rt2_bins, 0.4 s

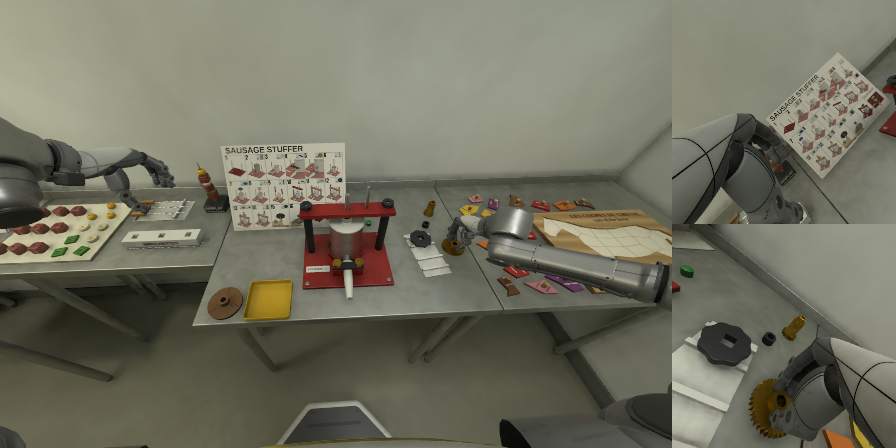R 607 -440 28, 0 0 -100, 100 -1 0, 21, tips 15 31 134, 25 68 136, 7 69 135, -11 44 66. L 558 378 314, 17 -5 -98, -95 26 -17, 60, tips 12 -13 134, 25 -89 135, 7 -89 136, -11 -90 132. Base. Head -3 46. Camera 135 -4 637, 69 -4 -72, -5 -100 0

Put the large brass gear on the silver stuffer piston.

0 129 137 164 128 129 130 238 128 128 128 128 128 128 128 128 128 128 129 124 128 128 128 128 128 128 107 128 128 128 128 128 128 128 128 128 128 128 128 128 128 128 128 128
